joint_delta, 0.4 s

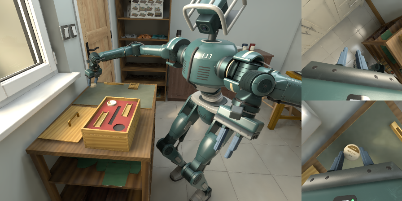R joints 78 71 -83 69 -111 76 68, 494 -612 92, 13 -32 -94, -92 -40 1, 48. L joints 108 90 -93 126 -93 86 -143, 384 380 217, 34 1 -94, 1 -100 -1, 26. Torso joints 326. Base. Camera 761 559 578, -49 -73 -49, -84 55 1

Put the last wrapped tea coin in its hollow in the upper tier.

R544498485629493572595490 L500500500500500499500500 B500500500
